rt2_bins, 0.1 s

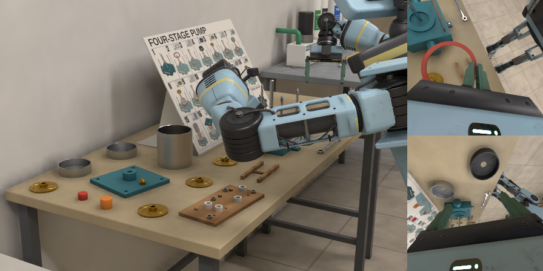R 484 -494 165, -15 47 -87, -96 -30 1, 110. L 461 62 141, -38 -55 -75, -83 56 1, 7. Base. Camera -226 1583 638, 48 -82 -30, -87 -50 0

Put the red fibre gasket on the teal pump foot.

0 118 127 110 125 126 154 0 133 112 142 128 128 127 255 128 128 128
